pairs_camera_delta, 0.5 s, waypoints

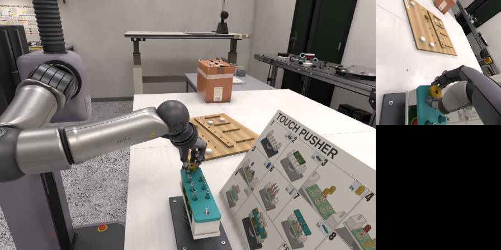R 7 112 641, -2 92 39, 56 -32 77, 19, tips 13 25 104, 20 56 105, 5 57 105, -8 36 47. Base. Camera 1220, 2 -92 -39

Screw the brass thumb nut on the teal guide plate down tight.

position x=+0 y=+0 z=-1 rotation rx=-1.2 ry=+58.7 rz=+24.9 grip=-15 thumb thumb_x=+2 thumb_y=+13 thumb_z=-4 index index_x=-1 index_y=-7 index_z=-2 middle middle_x=+0 middle_y=-11 middle_z=-4 ring ring_x=+0 ring_y=+0 ring_z=+0 | base forward=+0 left=+0 turn_left=+0.0
